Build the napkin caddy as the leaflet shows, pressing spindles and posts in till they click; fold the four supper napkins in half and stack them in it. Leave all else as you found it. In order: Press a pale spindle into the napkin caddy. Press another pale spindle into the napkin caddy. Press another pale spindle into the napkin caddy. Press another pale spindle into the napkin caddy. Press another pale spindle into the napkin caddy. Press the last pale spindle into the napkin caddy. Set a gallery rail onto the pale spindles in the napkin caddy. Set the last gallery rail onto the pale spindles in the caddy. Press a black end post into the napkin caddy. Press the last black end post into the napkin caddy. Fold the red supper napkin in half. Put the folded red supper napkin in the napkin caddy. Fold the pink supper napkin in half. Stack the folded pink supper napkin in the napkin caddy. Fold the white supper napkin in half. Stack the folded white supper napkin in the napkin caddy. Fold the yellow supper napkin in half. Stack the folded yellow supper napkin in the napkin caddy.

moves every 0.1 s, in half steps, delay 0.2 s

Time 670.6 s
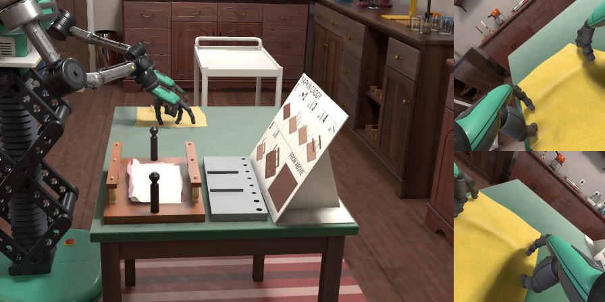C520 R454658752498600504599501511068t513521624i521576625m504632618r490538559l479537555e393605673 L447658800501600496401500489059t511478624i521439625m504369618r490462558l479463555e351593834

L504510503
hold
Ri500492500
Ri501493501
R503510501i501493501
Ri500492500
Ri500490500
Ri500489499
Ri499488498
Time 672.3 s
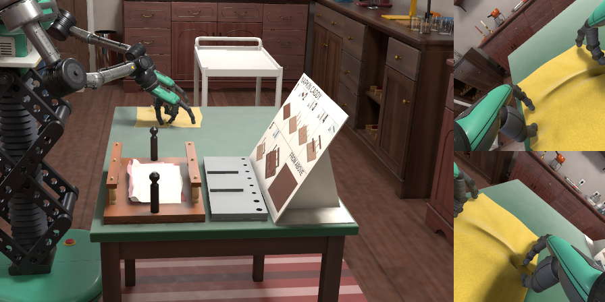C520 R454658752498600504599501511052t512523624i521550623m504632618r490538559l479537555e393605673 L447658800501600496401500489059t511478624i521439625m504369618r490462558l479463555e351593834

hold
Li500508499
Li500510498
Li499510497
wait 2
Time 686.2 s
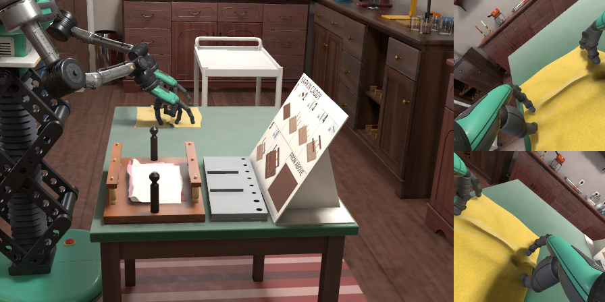C520 R454658752499600504599501511066t512523624i521576625m504632618r490538559l479537555e393605673 L449658800501600496401500489045t512466625i520443626m504369618r490462558l479463555e353593832

Lt500497499
Lt498503500
Lt498505501
Lt498504501
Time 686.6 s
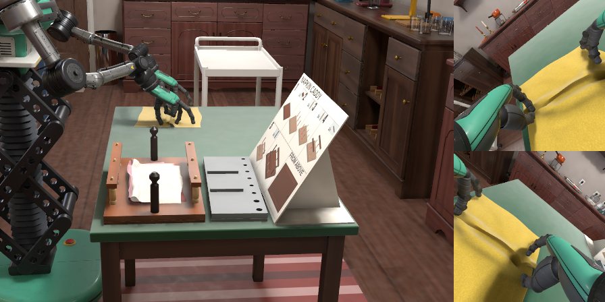C520 R454658752499600504599501511066t512522624i521576625m504632618r490538559l479537555e393605673 L450658800502600495401501489035t515456623i521442626m504369618r490462558l479463555e353594832

Lt498508501
Lt498514500
Lt499514500
Lt500514500
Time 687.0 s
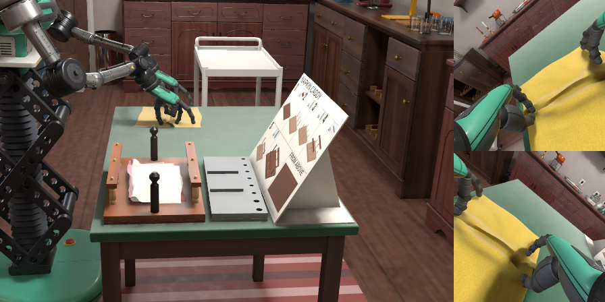C520 R454658752498600504599501511066t512522624i521575625m504632618r490538559l479537555e393605673 L450658800502600495401502489037t513459623i520444625m504369618r490462558l479463555e353594832

Lt501512499
Lt502505499
Lt500497500
Lt499492501
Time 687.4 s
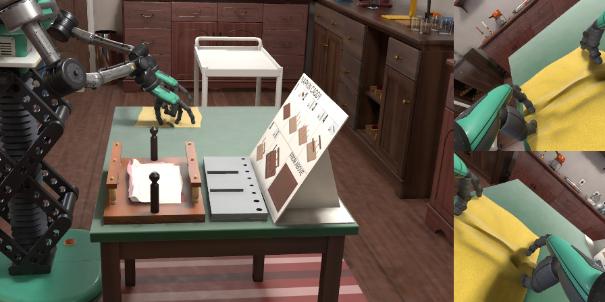C520 R454658752498600504599501511066t512522624i521575625m504632618r490538559l479537555e393605673 L450658800502600495401502489052t513474623i520444625m504369618r490462558l479463555e353594832

Lt498493502
hold
hold
hold
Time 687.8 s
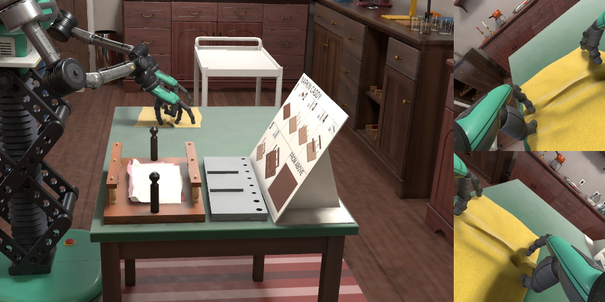C520 R454658752498600504599501511066t512522624i521576625m504632618r490538559l479537555e393605673 L450658800502600495401501489050t513471624i521443626m504369618r490462558l479463555e353594832

hold
R505508502 L504512504
R505504502 L506508504
R507498501500500500500 L507502505
R507492501 L507494505501500502500
R505488502 L508488503
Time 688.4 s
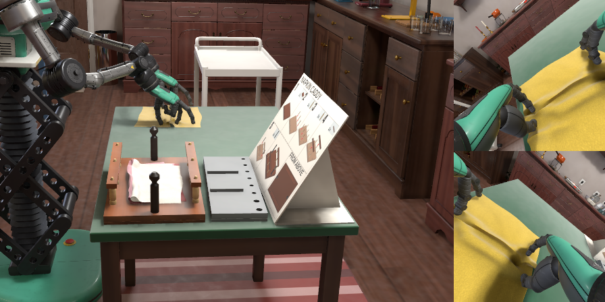C520 R454658752498600504599501511067t512522624i521577625m504632618r490538559l479537555e393605673 L450658800501600495401501489049t513470625i521443626m504369618r490462558l479463555e353594832

R505488502 L512488501
R508492503 L513494503
L511500504
hold
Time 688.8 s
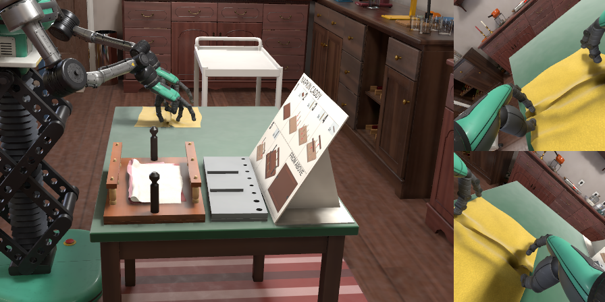C520 R455655752499600504599501511067t512522624i521578626m504632618r490538559l479537555e394605673 L451654800501600496401500489047t512468624i521443626m504369618r490462558l479463555e354593833

hold
R505502502 L507502501
R510500502 L512500501
R514500502 L518500500
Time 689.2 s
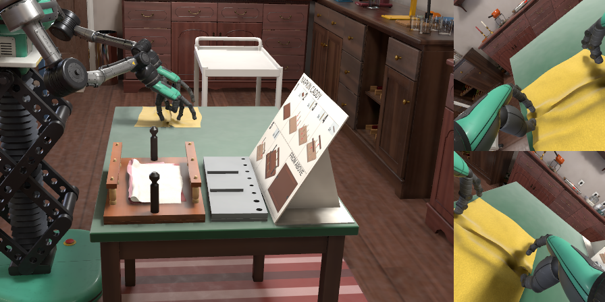C520 R455654752499600504599501511067t512522624i521578626m504632618r490538559l479537555e394605673 L452654801501600496401500489047t512468624i521443626m504369618r490462558l479463555e354593833

R517500503 L521502503
R518500504 L522502504
R517500503 L520502503
R513502503 L517500503
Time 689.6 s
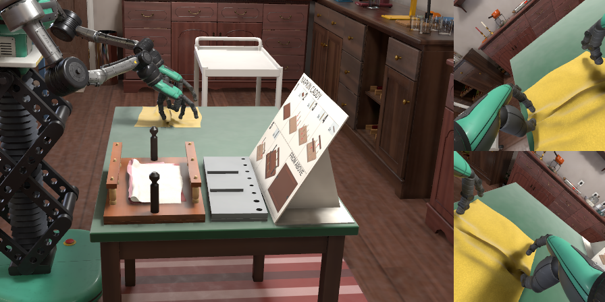C520 R458653752499600504599501511067t512522624i521578626m504632618r490538559l479537555e395604674 L455653800501600496401500489047t512468624i521443626m504369618r490462558l479463555e357593832

R511502504 L513502503
hold
hold
hold
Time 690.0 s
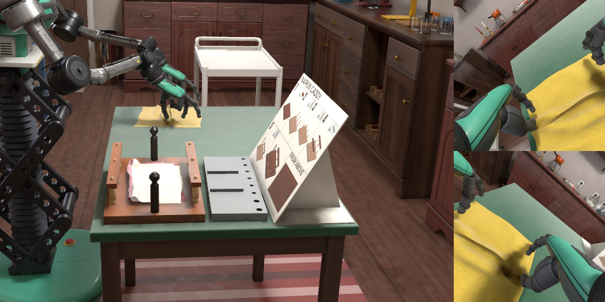C520 R459652753498600504599501511067t512522624i521578626m504632618r490538559l479537555e396604675 L457653801501600496401500489047t512468624i521443626m504369618r490462558l479463555e359593831

Lt498515500
Lt495528500
Lt495530499
hold
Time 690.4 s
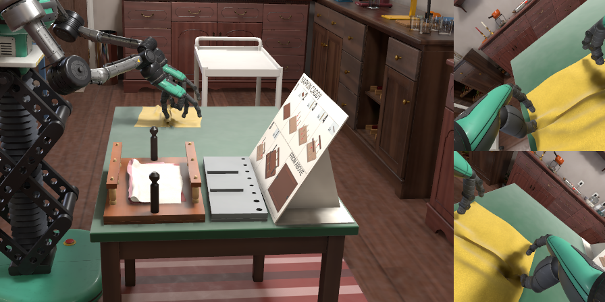C520 R460652753499600504599501511067t512522624i521578626m504632618r490538559l479537555e396604675 L457652801501600496401500489055t510476625i521443626m504369618r490462558l479463555e359593831

hold
hold
hold
hold
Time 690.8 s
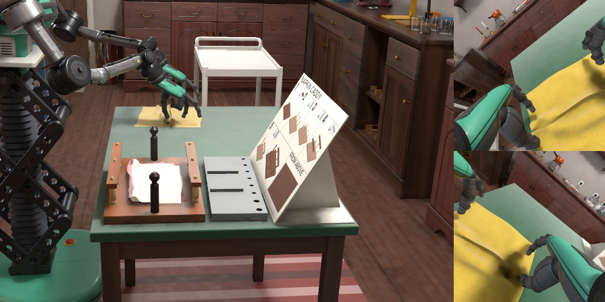C520 R459652753499600504599501511067t512522624i521578626m504632618r490538559l479537555e396604675 L457652801501600496401500489080t506501623i521443626m504369618r490462558l479463555e359593831

hold
Rt496479500i500491501
Ri501493501
Ri501493501
Ri500492500
Ri499492500
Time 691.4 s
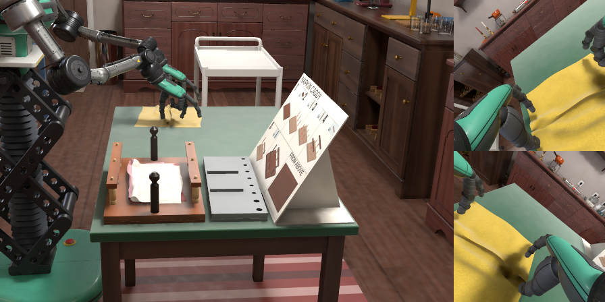C520 R459652753499600504599501511082t509504625i522571627m504632618r490538559l479537555e396604675 L457652801501600496401500489080t506501623i521443626m504369618r490462558l479463555e359593831

Ri499490499
Ri499492499
hold
hold
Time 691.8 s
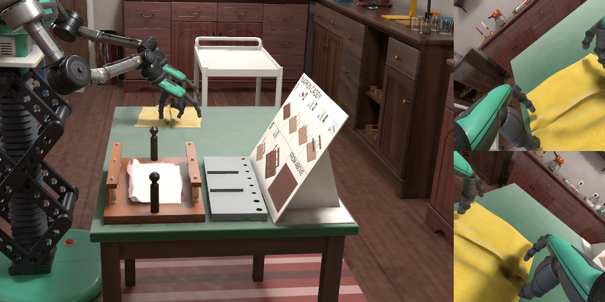C520 R459652753499600504599501511079t508501624i521559626m504632618r490538559l479537555e396604675 L457652801501600496401500489080t506501623i521443626m504369618r490462558l479463555e359593831

R504508503 L504508500
R503512501 L504512500
R501516502 L504516500
R501518502 L504520500
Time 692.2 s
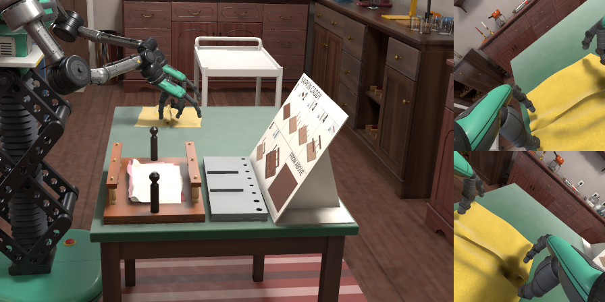C520 R459653753499600504599501511078t508501624i521557626m504632618r490538559l479537555e396604675 L457653800501600496401500489080t506501623i521443626m504369618r490462558l479463555e359594831

R501520502502500499500 L503520501499500503500
R501520502 L503520501
R503516501 L504516500
R504510503 L504512500
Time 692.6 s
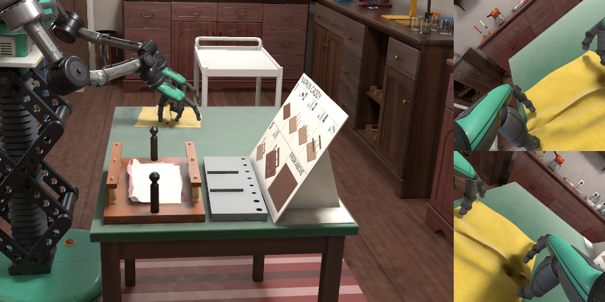C520 R459656753499600505599500511078t508501624i521557626m504632618r490538559l479537555e395604675 L457656800500600495401499489080t506501623i521443626m504369618r490462558l479463555e359595830

R504508503
hold
hold
hold
hold
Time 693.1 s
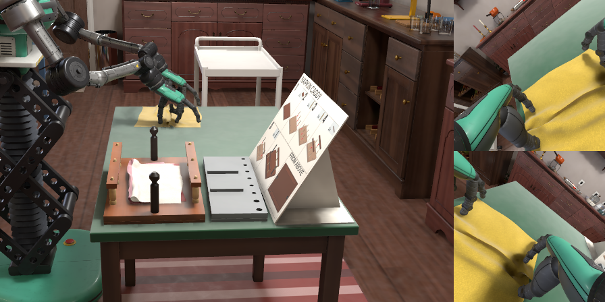C520 R459657753499600505599500511078t508501624i521557626m504632618r490538559l479537555e395604675 L457657800500600495401499489080t506501623i521443626m504369618r490462558l479463555e359595830

R503508501
R503510501 L504510503
R504512500 L504514503
R505514502 L504514500
R504514503 L504512500
R504516503 L503514501
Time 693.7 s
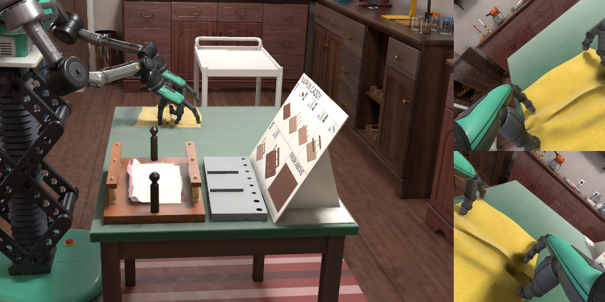C520 R459658753499600505599500511078t508501624i521557626m504632618r490538559l479537555e395604675 L457658800500600495401499489080t506501623i520444625m504369618r490462558l479463555e359595829

hold
R501516502498500501500 Li501499500
L503516501
hold
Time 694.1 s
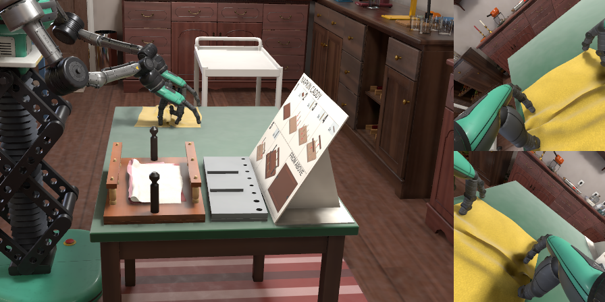C520 R459658753500600505599499511078t508501624i521556625m504632618r490538559l479537555e395604675 L458658800500600495401500489080t506501623i520444625m504369618r490462558l479463555e359595829

hold
R501514502
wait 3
R504516503
hold
R501516502
hold
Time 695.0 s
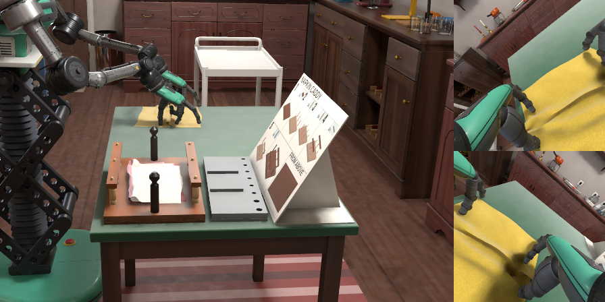C520 R459658753500600505599499511078t508501624i520556625m504632618r490538559l479537555e395605675 L458658800501600495401500489080t506501623i521444625m504369618r490462558l479463555e359595829

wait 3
R501514502500500500500 L500514500500500500500
hold
R501516502 L502514499500500500500
hold
L502516499
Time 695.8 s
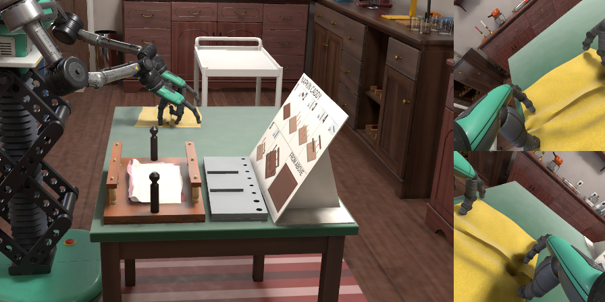C520 R459658753500600505599499511078t508501624i520556625m504632618r490538559l479537555e394605675 L458658800502600496401501489080t506501623i521444625m504369618r490462558l479463555e359595829

hold
R501514502
hold
R503516501499500498500
hold
Rt501500500
R503516501
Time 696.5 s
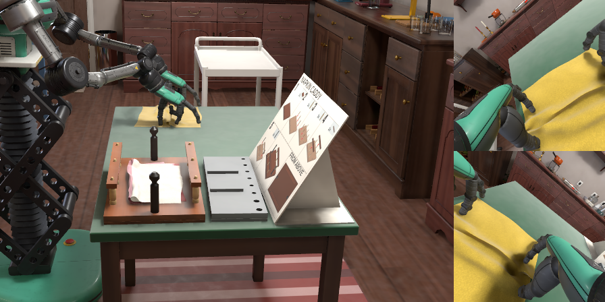C520 R459658753501600505599498511078t508501624i521556625m504632618r490538559l479537555e394605675 L458658800502600496401501489080t506501623i521444625m504369618r490462558l479463555e359595829

hold
Lt502491500
Lt503482500
hold
Lt503485500
L503516501t507478499
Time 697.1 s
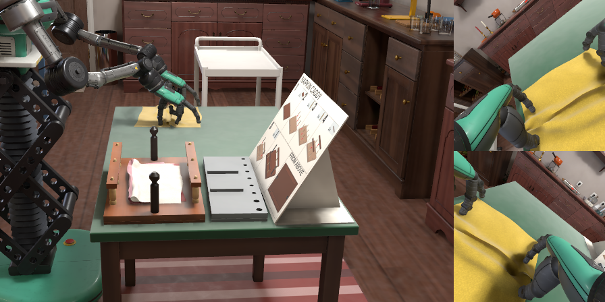C520 R459658753501600505599498511078t508501624i521557626m504632618r490538559l479537555e394605675 L457658800501600496401501488073t507494623i521443625m504369618r490462558l479463555e359595829

Lt510472498
Lt512470497
Lt512474496
Lt500502501
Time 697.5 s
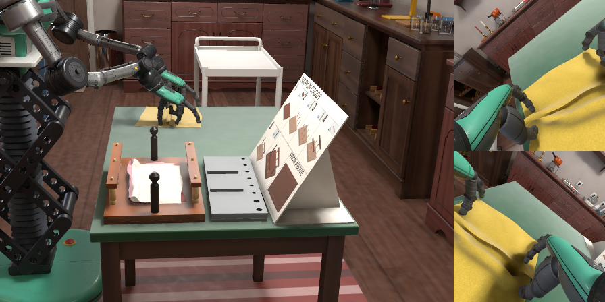C520 R459658753501600505599498511078t508501624i521557626m504632618r490538559l479537555e394605675 L457658800501600496401501489056t513476623i521443625m504369618r490462558l479463555e359595829

Lt492517503
Lt490520503
Lt493515501
hold
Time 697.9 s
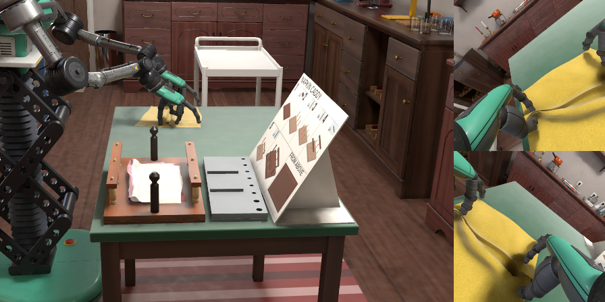C520 R459658753501600505599498511078t508501624i521556625m504632618r490538559l479537555e394605675 L458658800502600495401502489049t515470623i521444625m504369618r490462558l479463555e359595829

Lt496513501
Rt502507500 Lt496521501
Rt504518500 Lt496525501
Lt498525500
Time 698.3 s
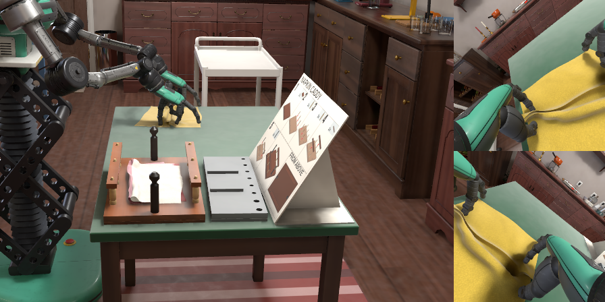C520 R459658753501600505599499511078t508501624i521556625m504632618r490538559l479537555e394605675 L458658800502600495401501489054t512475623i521444625m504369618r490462558l479463555e359595829

Lt500521500
Lt502513499
Lt503508500
Lt502508499
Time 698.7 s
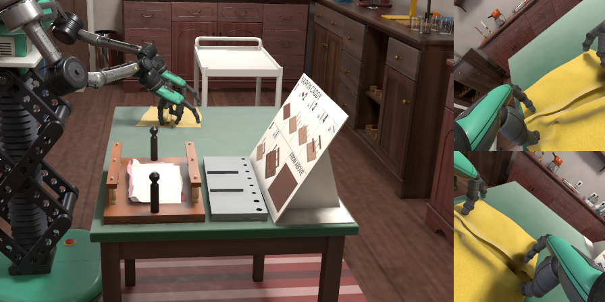C520 R458658753501600505599499511071t509508624i521558626m504632618r490538559l479537555e394605675 L458658800501600495401501489072t510493624i521443625m504369618r490462558l479463555e359595829

Rt504513500 L501516502500500500500t502508500
Rt503511500
Rt505518499 Lt502508500
Rt508526498
Rt510530497
Rt512530496
Rt512524495
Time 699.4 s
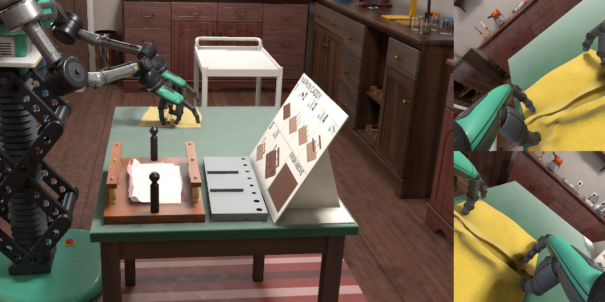C520 R458658753500600505599499511060t512519624i521558626m504632618r490538559l479537555e394605675 L458658800502600495401501489073t511494624i521443625m504369618r490462558l479463555e359595829

Rt503503499
Rt493485502
Rt491482503
Rt493486502
